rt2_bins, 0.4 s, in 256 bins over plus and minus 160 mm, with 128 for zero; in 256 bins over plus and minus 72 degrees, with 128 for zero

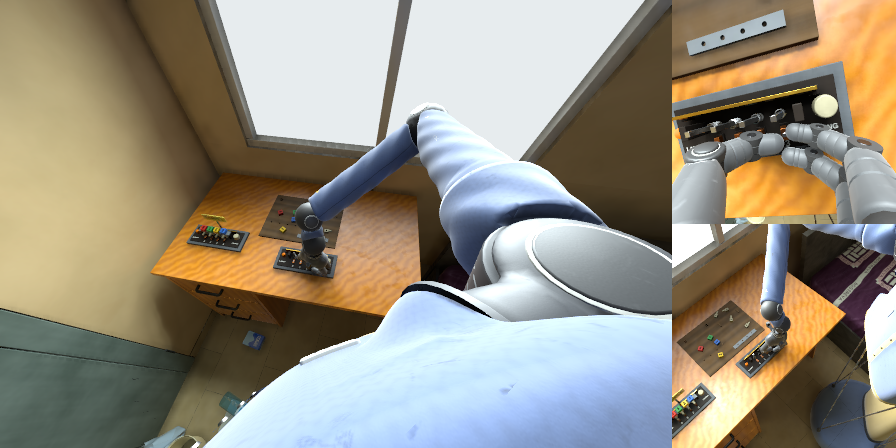R 544 -176 790, 20 -1 -98, -81 -56 -16, 0, tips 0 -12 159, 15 11 161, -15 8 159. Base. Head -30 53. Camera 121 -44 1666, 52 -30 -80, -50 -87 0

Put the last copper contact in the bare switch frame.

0 127 129 127 125 131 128 255 128 128 128 128 128 128 128 128 128 128 128 128 128 128
